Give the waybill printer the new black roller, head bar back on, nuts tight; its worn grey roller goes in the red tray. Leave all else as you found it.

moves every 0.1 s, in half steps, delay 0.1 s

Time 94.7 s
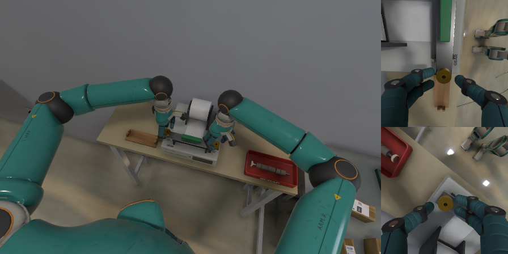C557 R531668341499600500428499431034t500473646i512525646m488525647e582606285 L484668352501600500502500400034t500526645i512475647m488475646e410616338

R498508501500382500500 L500510500497382499500
R498508501500382500500 L501510502497382499500
R497510499500382500500t500504500i500496500m500496500 L501510502499382498500t500496500i500504500m500504500
R500504500501382502500t500505500m500495500 L501504502499382498500t500495500i500505500e500510500
R500500500501390502500t500505500i500496500e502494499 L500502500497392499500i500505500m500504500
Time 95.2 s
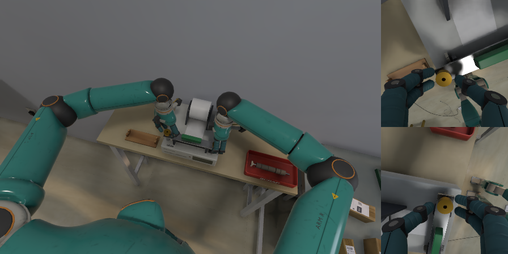C557 R531670341499600499531499405029t500476646i512523646m488522647e582607286 L484671353502600500591498459028t500523645i512478647m488477646e410619338

R500500500500432500500t500505500i500496500m500495500 L501500502500432500500t500495500i500505500m500504500
R500498500502476499500t500505500i500496500m500495500 Lt500495500i500505500m500504500
R499502498500496500500t500505500i500496500m500495500 L500500500500496500500i500505500m500504500
Rt500499500i500496500m500499500 Lt500501500i500501500m500504500
R500502500500508500500t500499500i500496501 L500500500500508500500t500499499i500502499m500500501
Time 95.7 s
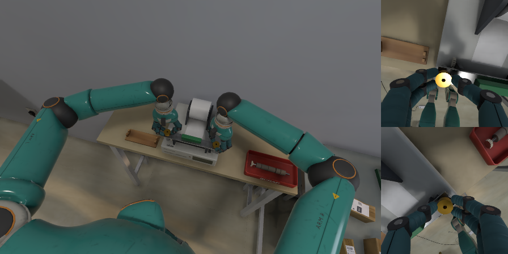C557 R531670341499600499558500419020t500480646i512518646m488518647e582606286 L484671353502600500599498488021t500520646i512482647m488482647e410619337

R502502499500550500500i500496500m500501499 L499500498500550500500t500489496i500509497m500506498
R503500501500594500500t500506498i500498499m500496499 L499500498501594502500t500479491i500516494m500513495
R500500500500614500500t500517493i500491496m500488496 L500500500503614501500t500473487i500521491m500519491
R500500500500618500500t500526488i500485493m500481493e498496501 L500500500503618501500
R500498500498618501500i500484493m500480492 L498498501503618501500m500519492
